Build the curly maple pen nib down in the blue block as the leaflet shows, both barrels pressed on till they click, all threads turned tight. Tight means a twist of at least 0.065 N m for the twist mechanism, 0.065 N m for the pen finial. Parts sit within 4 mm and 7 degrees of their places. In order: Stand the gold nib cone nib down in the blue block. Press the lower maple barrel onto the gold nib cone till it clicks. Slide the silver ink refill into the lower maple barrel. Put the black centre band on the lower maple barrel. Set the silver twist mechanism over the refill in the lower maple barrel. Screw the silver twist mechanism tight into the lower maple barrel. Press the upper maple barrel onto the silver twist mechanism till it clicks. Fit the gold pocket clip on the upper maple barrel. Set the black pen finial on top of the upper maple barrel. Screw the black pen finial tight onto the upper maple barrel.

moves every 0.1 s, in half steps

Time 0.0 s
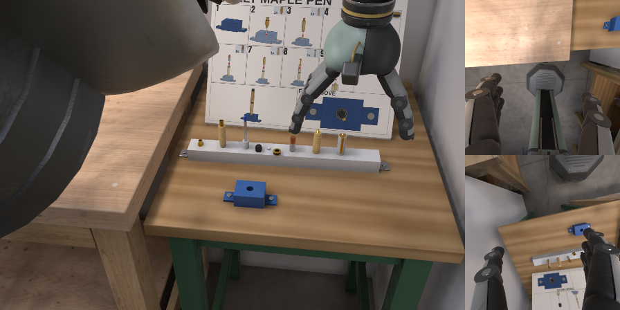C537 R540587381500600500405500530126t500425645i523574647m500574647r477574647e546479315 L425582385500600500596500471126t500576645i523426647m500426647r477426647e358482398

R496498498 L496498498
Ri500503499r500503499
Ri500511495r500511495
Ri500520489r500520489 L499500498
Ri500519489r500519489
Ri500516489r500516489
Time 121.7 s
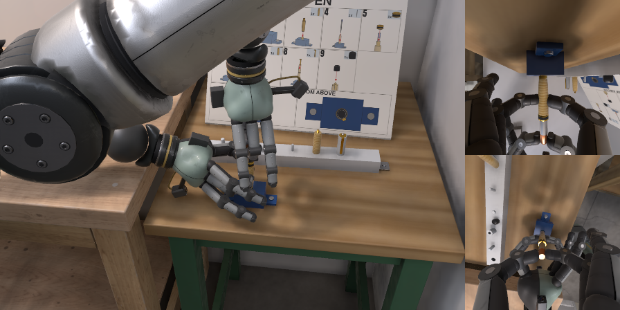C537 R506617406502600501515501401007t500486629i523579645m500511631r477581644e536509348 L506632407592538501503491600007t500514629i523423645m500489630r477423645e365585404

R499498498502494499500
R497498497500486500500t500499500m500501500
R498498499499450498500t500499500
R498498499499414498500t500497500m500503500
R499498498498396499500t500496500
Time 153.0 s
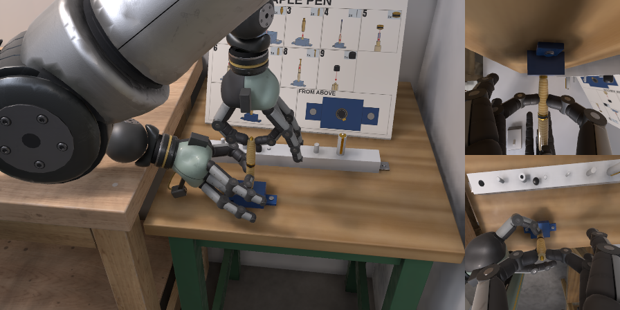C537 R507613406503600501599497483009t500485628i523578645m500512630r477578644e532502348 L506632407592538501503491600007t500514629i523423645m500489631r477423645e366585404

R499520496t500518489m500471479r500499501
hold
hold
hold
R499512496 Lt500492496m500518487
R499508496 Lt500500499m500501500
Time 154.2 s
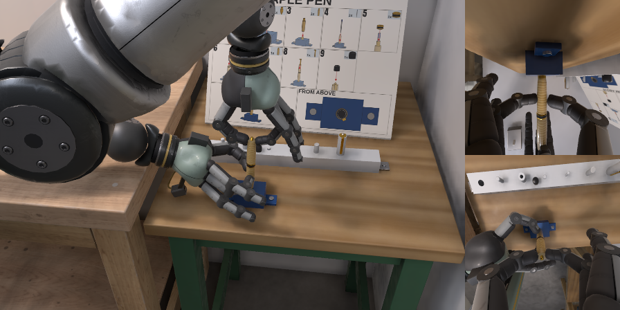C537 R507613405503600500599497483009t500485628i523578645m500511631r477577645e531501347 L506632407592538501503491600014t500517628i523421644m500485631r477421644e365584404

Li500483491m500491499r500483491
Lt500503501i500487491m500495500r500487491
Lt500501500i500489492m500499500r500489492
L500498494i500496497m500501500r500496497
Li500493494r500493494
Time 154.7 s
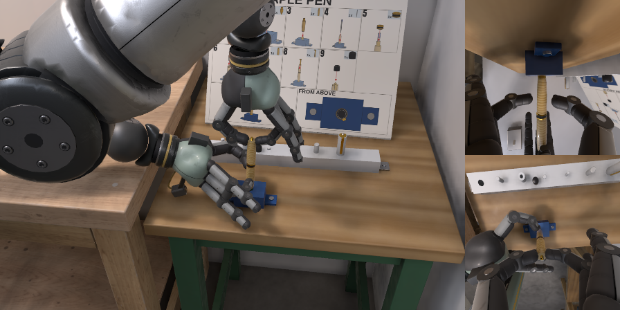C537 R507613405503600500599497483009t500485628i523578645m500511631r477577645e531501347 L506632407592538501503491600027t500523628i523402633m500478630r477402633e366585404

Li500496496r500496496
Li500497497r500497497
hold
R496498499499500498500 L498490499
R492500502498500494500 L497474497
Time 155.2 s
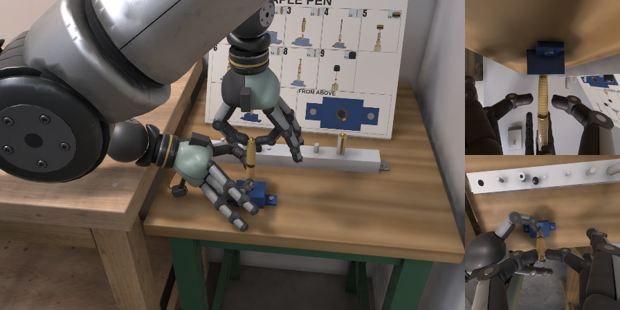C537 R507613405503600500599497483009t500485629i523578645m500511631r477577645e531501348 L506632407592538501503491600027t500523628i523398629m500479630r477398629e366584404

R490500503498500494500t500517489i500499500m500473479 L497462497
L498460499
Rt500518487m500472477 L498470499
R499500496500500500500 L499484496
hold
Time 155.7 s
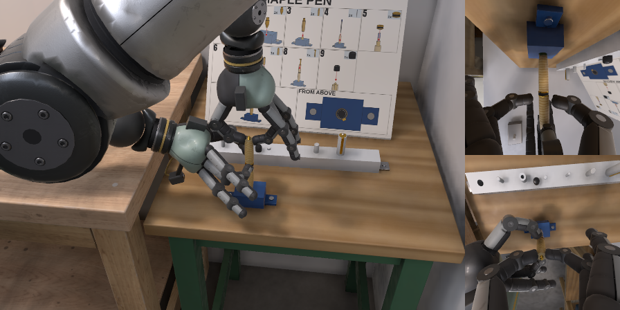C537 R506613406506600499598494483009t500485629i523577645m500511631r477577645e530500351 L506624406592538501503491600027t500523628i523398629m500479630r477398629e364581406

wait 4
L498500501
hold
hold
hold
L498496499t500497500m500503500
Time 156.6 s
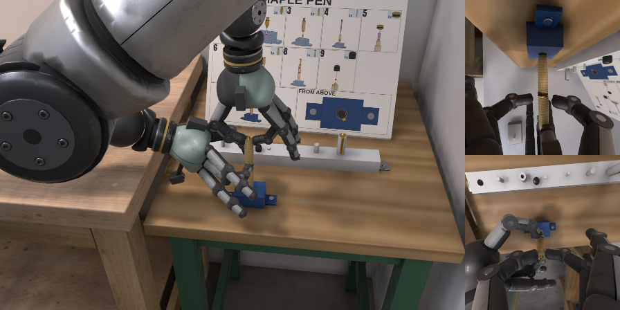C537 R506613406506600499598494483009t500485629i523577645m500511631r477577645e530500351 L506624407592538501503491600027t500523628i523398629m500479630r477398629e364581406

L498496499502500499500t500495500m500505500
hold
L499498498m500505500
Lt500497500m500505500
Lm500505500
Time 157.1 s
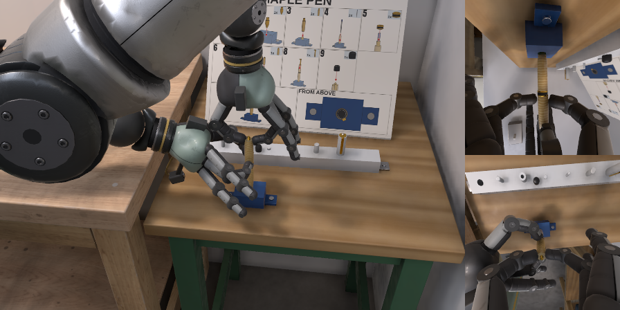C537 R506613406506600499598494483009t500485629i523577645m500511631r477577645e530500351 L506624407592538501503490599015t500518629i523398629m500485630r477398629e364581406

Lt500497500m500505500
Rt500514491i500501500m500477484 Lt500498498i500501501m500505497r500501501
Rt500505497i500501500m500491495 Lt500491494i500505504m500516490r500505504
Rt500499500i500499500m500499500 Lt500485490i500506505m500524482r500506505
Ri500499500m500501500 Lt500484489i500506505m500525480r500506505
Rt500499500 Lt500483490i500506505m500527480r500506505
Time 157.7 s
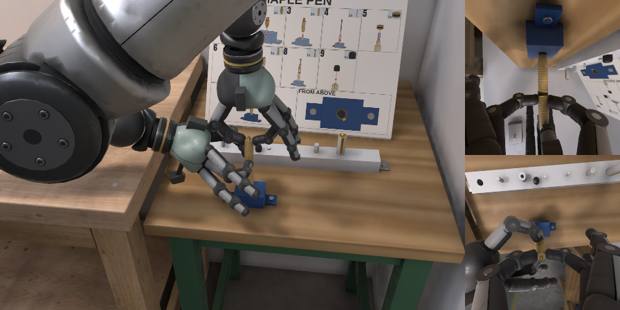C537 R506613406506600499598494484011t500483629i523576645m500512631r477577645e530500351 L506624407592538501503490599009t500515627i523403634m500488630r477403634e364581406

Rt500499500m500501500 Li500507505r500507505
Rt500497500i500503499m500503500r500503499 Lt500484491i500507505r500507505
Rt500493500i500510495m500508499r500510495 Li500507504m500528478r500507504
Rt500492500i500517491m500511499r500515491 Li500507504r500507504
Rt500495500i500514492m500507499r500514492 Li500507504r500507504
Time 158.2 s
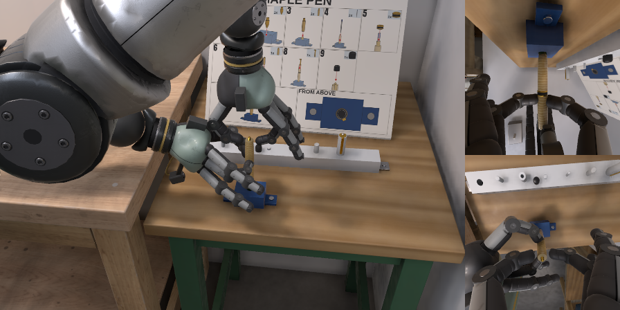C537 R506613406506600499598494483023t500478628i523586641m500519631r477586641e530500351 L506624407592538501503490599009t500514627i523413641m500487631r477413641e364581406

Ri500514490m500503500r500513491 Li500507504r500507504
Ri500510493r500510492
R498494499t500500501r500505496
R498470499i500504497
R504448501
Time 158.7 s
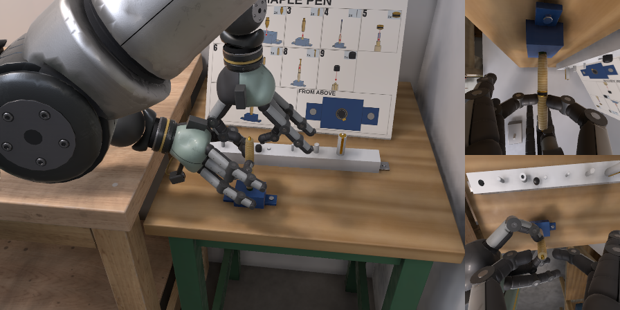C537 R506611406506600499598494483029t500476629i523602630m500522630r477599633e530499349 L506624407592538501503490599009t500514627i523420644m500487631r477420644e364581406

R534452515501500502500i500501499r500504497
R564470533
R586488543501500502500
R595498546501500502500
R596502546501500502500i500502498
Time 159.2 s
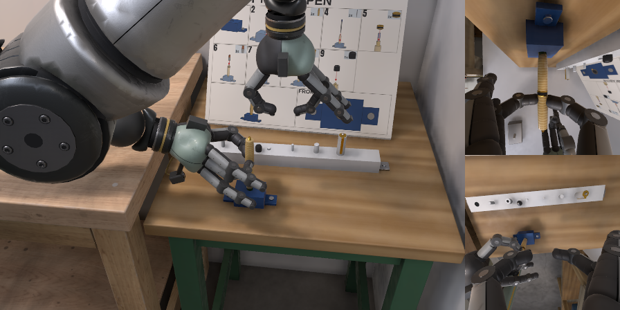C537 R524604415503600499599497483029t500476629i523601631m500522630r477602629e529498348 L506624407592538501503490599009t500514627i523420644m500487631r477420644e364581406

R593504545 Lt500485491i500501500m500529476r500501500
R591514546502500501500
R586528543 Li500502500r500502500
R564550533
R542566521502500499500
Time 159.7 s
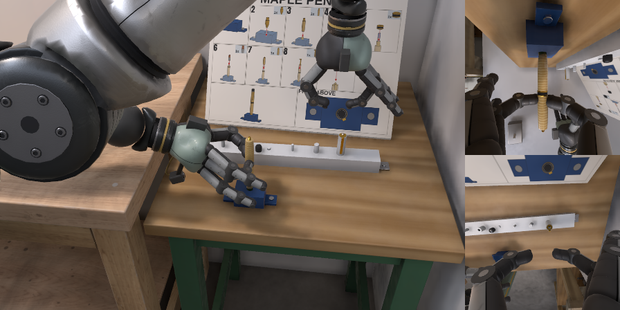C537 R548611427501600500599499484029t500476629i523601631m500522630r477602629e530505361 L506624407592538501503490599009t500514627i523422645m500487631r477422645e364581406

R526562511502500501500
R517544507
R507520502
R499504498
hold
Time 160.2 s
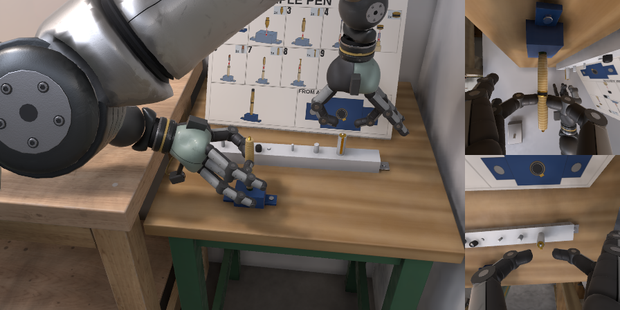C537 R552622430500600500599500484029t500476629i523601631m500522630r477602629e532511365 L506624407592538501503490599009t500514627i523423645m500487631r477423645e364581406

hold
R498510499
R496524501
R498528499
R498522499 Lt500486492m500529475
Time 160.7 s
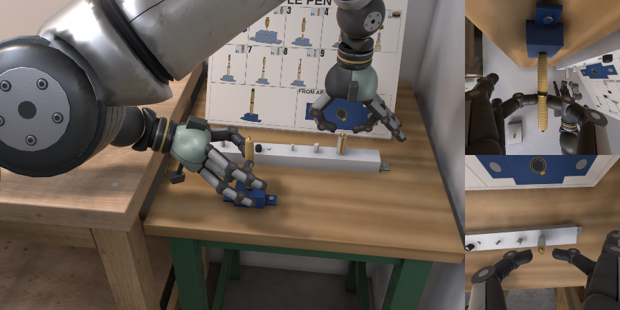C537 R552626430500600500599500484029t500476629i523601631m500522630r477602629e533513367 L506624407592538501503490599009t500514627i523423645m500487631r477423645e364581406

R498512499
hold
hold
hold
Rt500504500i500502498m500497500
Rt500505500m500495500
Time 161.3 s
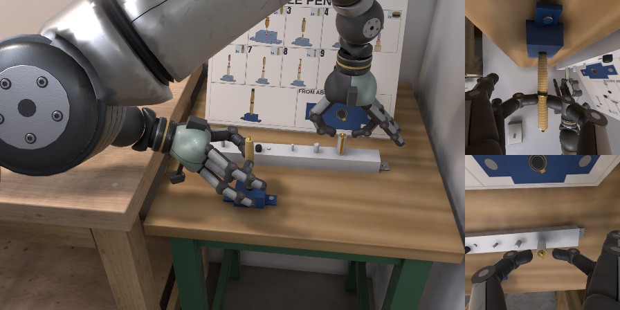C537 R552628430500600501599500484027t500477629i523601631m500522630r477602629e533514367 L506624407592538501503490599009t500514628i523423645m500488631r477423645e364581406

Rm500495500
Rt500504500i500502498m500495500
Rm500495500
Rt500503500m500495500
Rt500503499m500495500
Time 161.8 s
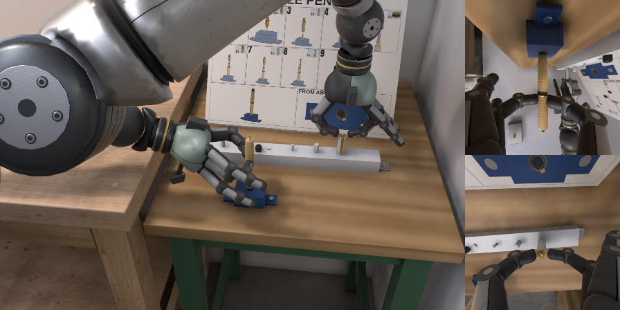C537 R552628430500600501599500484014t500482629i523600631m500514631r477602629e533514367 L506624407592538501503490599009t500514628i523423645m500488631r477423645e364581406

Rt500504499m500495500
Rt500504500m500495500
Rt500499500m500499500
Rt500502498i500502498m500496497r500499501
Rt500504497i500499501m500492495r500495505
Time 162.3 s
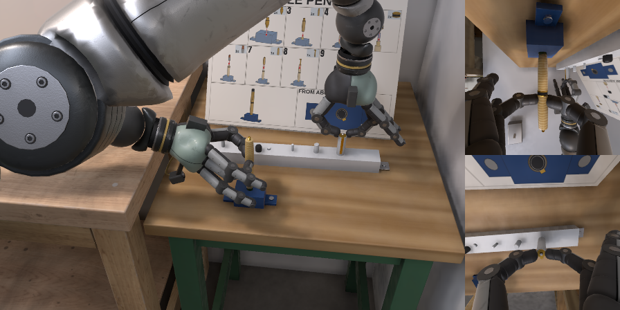C537 R552628430500600501599500484010t500484629i523600632m500511631r477602629e533514367 L506624407592538501503490599009t500514628i523423645m500488631r477423645e364581406

Rt500506496i500495504m500490493r500494505
Ri500493505m500490494r500493505
R497496497t500507497i500493505m500489494r500493505
R497494497i500493505r500496503
R497492497t500507496i500493504r500499501
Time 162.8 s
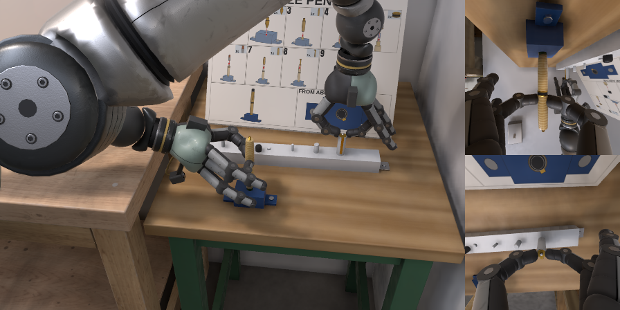C537 R552628430500600501599500484010t500484629i523591638m500511631r477589640e533514367 L506624407592538501503490599009t500514628i523423645m500488631r477423645e364581406

Ri500493504m500488493 Lt500486493m500529474
R498490499
R498488499i500494503r500499500
R498486499
Rt500507496i500495502m500489494
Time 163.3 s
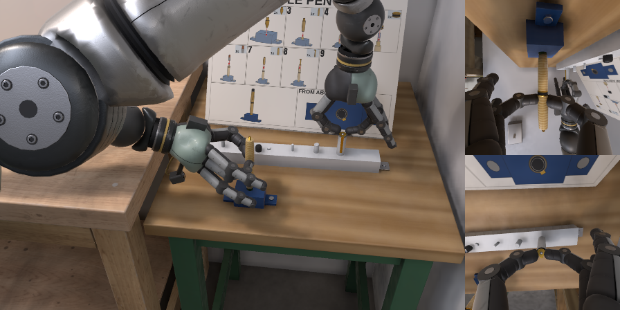C537 R552626430500600501599500484008t500485629i523582643m500510631r477588641e533513367 L506624407592538501503490599009t500514628i523423645m500488631r477423645e364581406

R499492496i500496502r500496502
R499488498500502500500r500494503
R498470499500506500500
R497448497500512500500r500495503
R482432489500518500500r500495502
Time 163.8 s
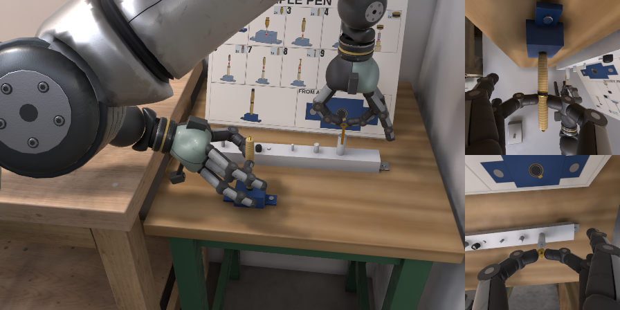C537 R552620430500600501598500479008t500485629i523578645m500510631r477582643e532510365 L506624407592538501503490600009t500514628i523423645m500488631r477423645e364581406

R457430475500524500500
R433434464500526500500
R417450454498526501500
R410460450498526501500
R410464450498526501500e506494452
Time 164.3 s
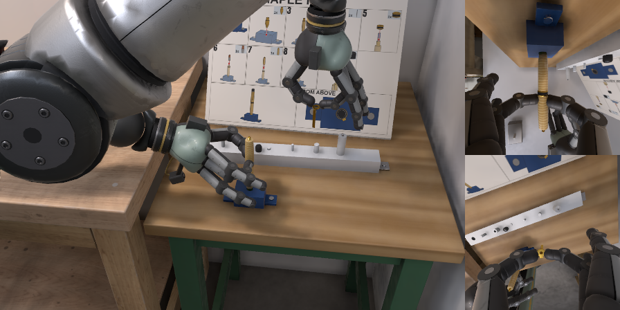C537 R534604420501600501590500456008t500485629i523578645m500510631r477578645e532502350 L506624407592538501503490599009t500514628i523423645m500488631r477423645e364581406

R408464451499524502500e506496457
R408464451499524502500
R413466453498524501500
R420470457500522500500 Lt500486493m500529473
R435484465501520502500
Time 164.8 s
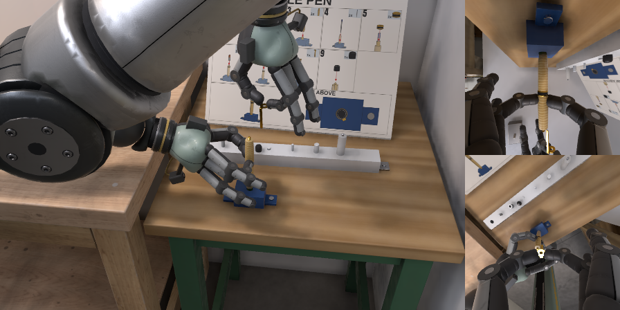C537 R511595408501600501577500436007t500485629i523578645m500510631r477578645e532500339 L506624407592538501503490599009t500514628i523423645m500488631r477423645e364581406

R457508475499518502500
R475528487499516502500
R488540495499512502500
R498542499500510500500
R499540498500510500500
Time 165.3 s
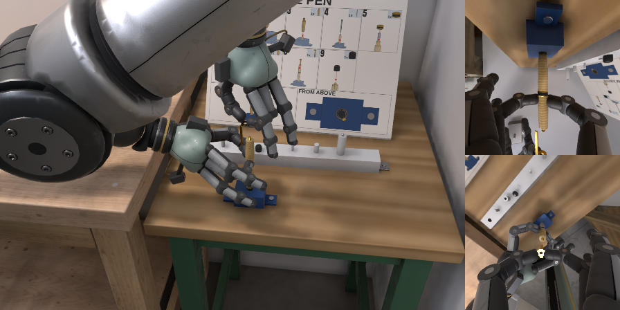C537 R505603404500600501568500426007t500485629i523578645m500510631r477578645e534504341 L506624407592538501503490600009t500514628i523423645m500488631r477423645e364581406

R497530497500508500500
hold
R498500499
hold
hold
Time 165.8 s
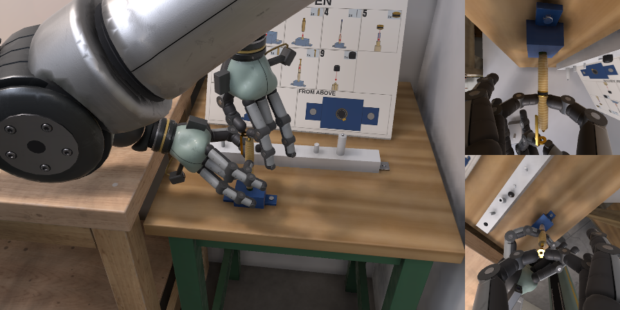C537 R505607404500600501565500424007t500485629i523578645m500510631r477578645e535506343 L506624407592538501503490599009t500514628i523423645m500488631r477423645e364581406

R504500499501510504500
R509504502500518508500
R509506502500516506500
R504506499499510504500
R499508498
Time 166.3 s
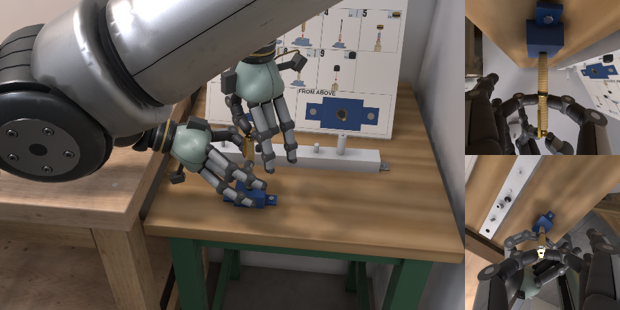C537 R506609405495600501556503417007t500485629i523578645m500510631r477578645e537509341 L506624407592538501503490599009t500514628i523423645m500488631r477423645e364581406

R498510499
hold
hold
hold
Rt500504498m500494497
Rt500500499m500499500 Lt500486494m500529472
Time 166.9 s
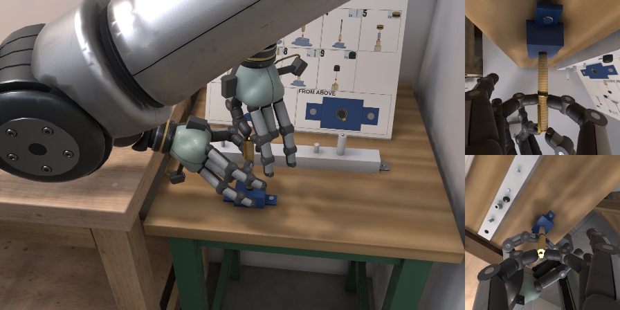C537 R506610405495600501556503417008t500485629i523578645m500510631r477578645e537510341 L506624407592538501503490599009t500514628i523423645m500488631r477423645e364581406

R498500499t500499500m500501500
hold
Rt500498500m500502500
Rt500496500i500510495m500506500r500510495
Rt500493500i500515491m500508500r500514492
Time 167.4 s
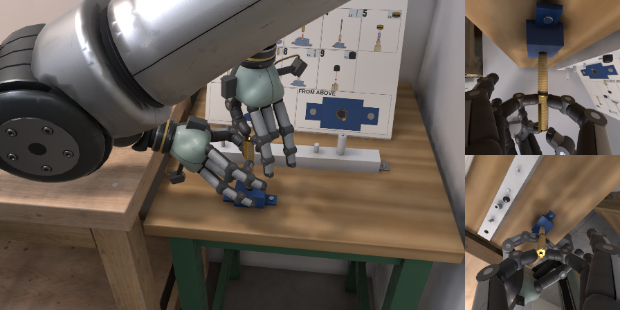C537 R506610405495600501556503417012t500483629i523580644m500512631r477580644e538510341 L506624407592538501503490599009t500515629i523423645m500488631r477423645e364581406

Ri500515491m500508500r500514492
Rt500497500i500513491r500512492
Ri500511492r500510493
Ri500508494r500508494
Rr500506495
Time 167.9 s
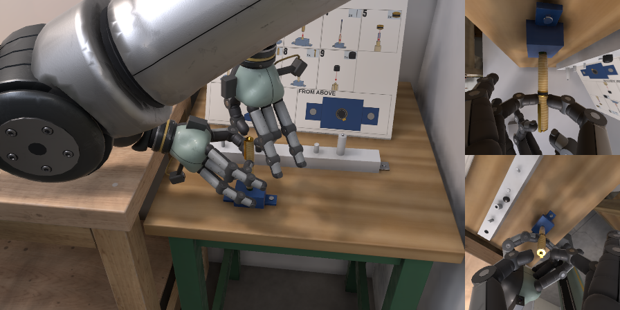C537 R506610405495600501556503417025t500478629i523601631m500520631r477599632e538510341 L506624407592538501503490599009t500515629i523423645m500488631r477423645e364581406

R499484498499502498500
R499460502499506498500
R501458525501508498500i500501499
R508478562501510498500
R512500588499512498500e475484585 L498498501
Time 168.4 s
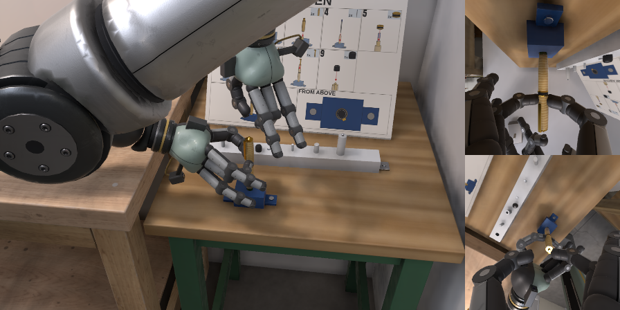C537 R508604412497600501551503414025t500478629i523601630m500520631r477602629e535507346 L506624406592538501503490599009t500515629i523423645m500488631r477423645e364581406

R515512598499514498500
R511532584499514498500i500502498
R507564558501514498500
R506582534501512496500
R503584518501510498500
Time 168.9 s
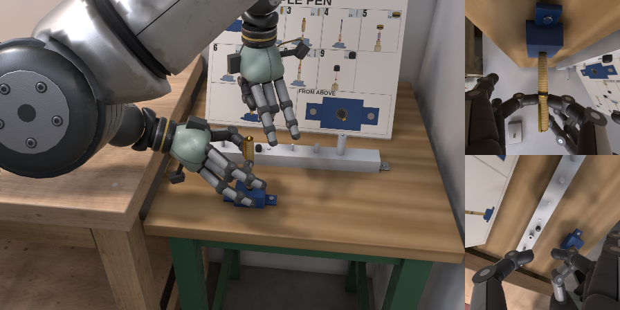C537 R511617432499600500540500408025t500478629i523601631m500520631r477602629e529508368 L506624407592538501503490600009t500515629i523423645m500488631r477423645e364581406

R499570511501510498500
R500554506501508498500
R499532504
hold
hold
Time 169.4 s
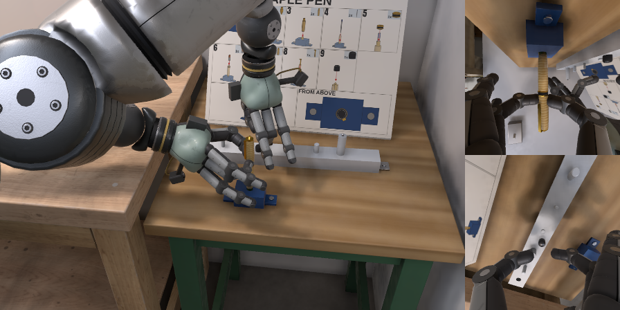C537 R511630434500600500535500406025t500478629i523601631m500520631r477602629e528513375 L506624407592538501503490600009t500515629i523423645m500488631r477423645e364581406

hold
hold
R499512498
R499526498
R499532496
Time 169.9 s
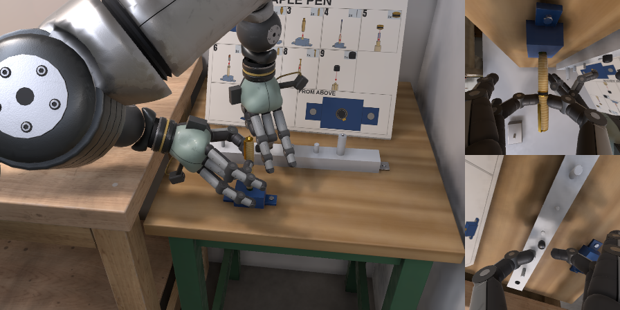C537 R511633434500600500535500406025t500478629i523601631m500520631r477602629e528515376 L506624407592538501503490599009t500515629i523423645m500488631r477423645e364581406

R498528499
R498514499
hold
hold
hold
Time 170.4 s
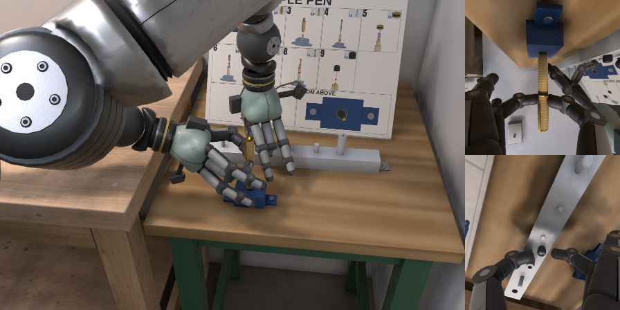C537 R511637434500600500535500406025t500478629i523601631m500520631r477602629e528517378 L506624407592538501503490599009t500515629i523423645m500488631r477423645e364581406

hold
R499498498t500502500i500502498m500498500
Rt500505500m500494500
hold
Rt500504500i500502498m500494500
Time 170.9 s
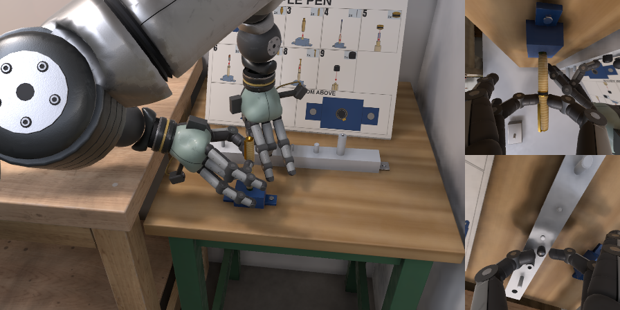C537 R511637434500600500535500406017t500481629i523601631m500516631r477602629e528517378 L506624407592538501503490599009t500515629i523423645m500488631r477423645e364581406

Rt500503500m500494500
Rt500503500m500494500
Rt500504499m500494499
Rt500504499m500494499
Rt500501499i500502498m500497498r500499501
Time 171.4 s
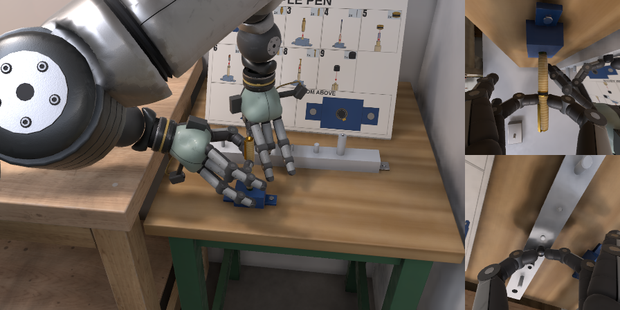C537 R511637434500600500535500406008t500484630i523600632m500510632r477602629e528517378 L506624407592538501503490599009t500515629i523423645m500488631r477423645e364581406

Rt500502498i500499500m500494496r500496504
R498496499i500498502r500494505
R498476499500496500500t500504498i500498502m500494497r500494505
R499452498500488500500t500505498i500498501m500493497r500494504
R499426496502478499500t500506497i500497502m500492496r500494505
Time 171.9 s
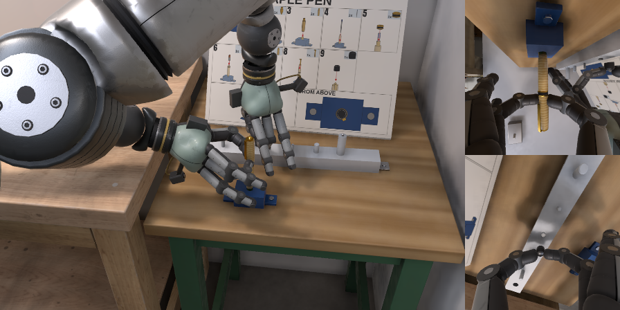C537 R511632434500600500539500408008t500484629i523596635m500509631r477596635e528514376 L506624407592538501503490600009t500515629i523423645m500488631r477423645e364581406

R496410495502470499500i500496503m500491495r500493505
R497406489500466500500t500507496i500493504r500493504
R494412475500464500500
R491430448500462500500i500493504r500494503e512476436
R487452422501464502500i500493504r500493504e522490422
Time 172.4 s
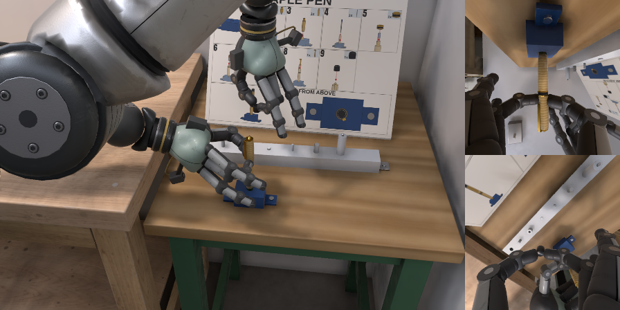C537 R510609428500600502567501425008t500484630i523587640m500509631r477586641e529503362 L506624407592538501503490600009t500515629i523423645m500488631r477423645e364581406

R485462410501466502500
R484466411500466500500i500494503r500494503
R484476421500468500500
R488488439500474500500i500496502
R491508463498478501500
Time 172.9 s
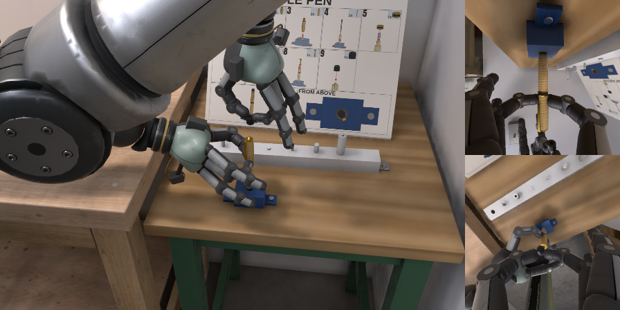C537 R507602406498600503586503449008t500484630i523579645m500509631r477579645e533502340 L506624407592538501503490599009t500515629i523423645m500488631r477423645e364581406

R495524485498484501500
R499520496
R499506498500498500500
hold
hold
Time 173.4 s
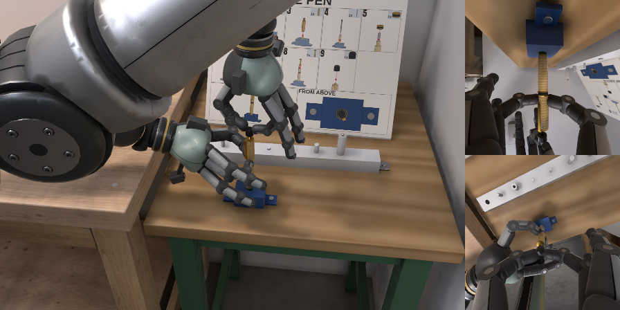C537 R506606405498600502590503456008t500484630i523578645m500509631r477578645e534503340 L506624407592538501503490600009t500515629i523423645m500488631r477423645e364581406

R498498499
hold
hold
R498502501499500496500
R498506501
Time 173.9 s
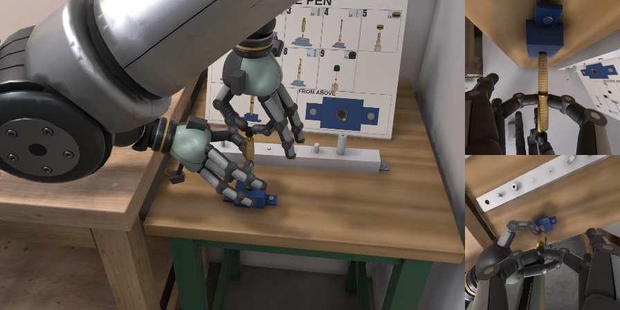C537 R506606405499600501590502455008t500484630i523578645m500509631r477578645e533503341 L506624407592538501503490599009t500515629i523423645m500488630r477423645e364581406

R498508501501500496500
R500508500
hold
hold
hold
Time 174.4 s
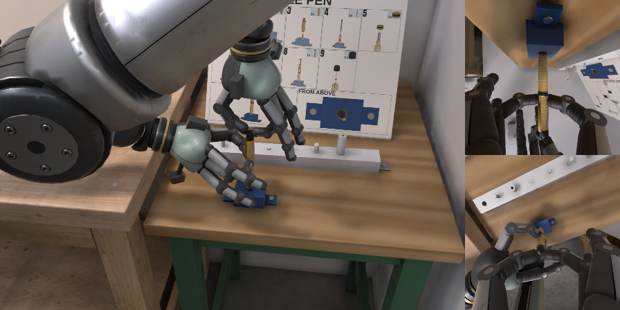C537 R507608405501600502590500455008t500484629i523578645m500509631r477578645e533503342 L506624407592538501503490599009t500515629i523423645m500488631r477423645e364581406

R498502499
hold
R499502496500506500500m500490494
R499502496501536502500t500508496m500489494
R497502497499566502500
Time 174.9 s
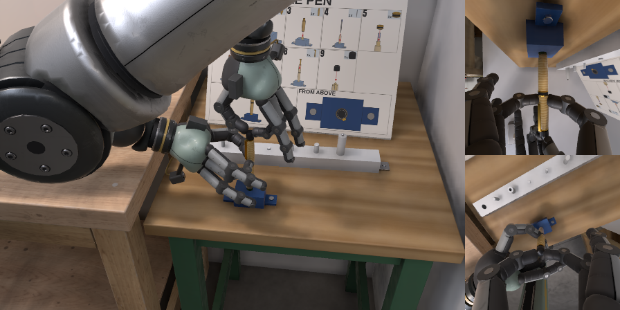C537 R507608405500600502584501446008t500484629i523578645m500509631r477578645e534504342 L506624407592538501503490599009t500515629i523423645m500488631r477423645e364581406

R496502495498582501500
R495502497500584500500
R495502497500584500500
R495502497501578502500
R497502497501550502500
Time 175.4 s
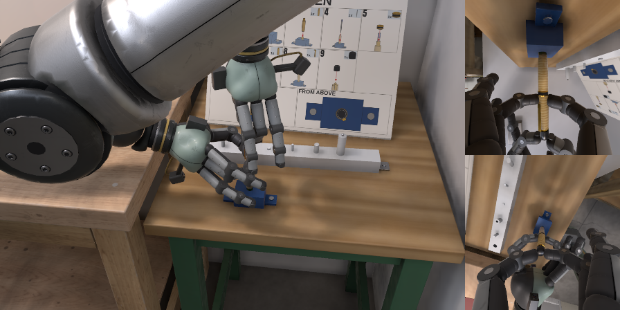C537 R506608405500600502523502403008t500484629i523578645m500509631r477578645e536507342 L506624407592538501503490599009t500515629i523423645m500488630r477423645e364581406

hold
hold
hold
R497506497t500504498m500494498
R497508497498498501500t500501500m500499500
R499510496498494501500t500499500m500501500
